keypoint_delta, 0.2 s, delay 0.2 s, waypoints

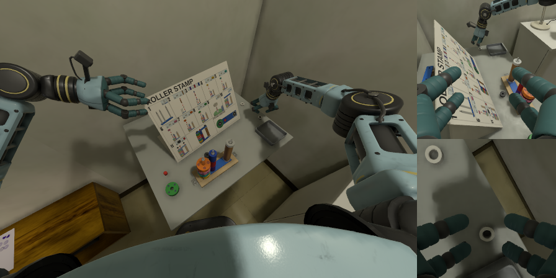R 290 546 569, -2 96 27, 100 0 9, 34, tips 19 -25 110, 19 25 110, -19 25 110, -19 -25 110. L -190 260 321, 86 41 31, 35 0 -94, 59, tips 19 38 131, 19 -38 131, -19 -37 131, -19 38 131. Base. Head -9 55. Camera 586, 0 82 57, 100 0 0

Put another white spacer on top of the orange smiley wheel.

R501513500493500500502500502t500499500i500500499m500501499r500499499 L501500498499500508500499499t500500500i500500500m500500500r500500500 B500500500 E500500
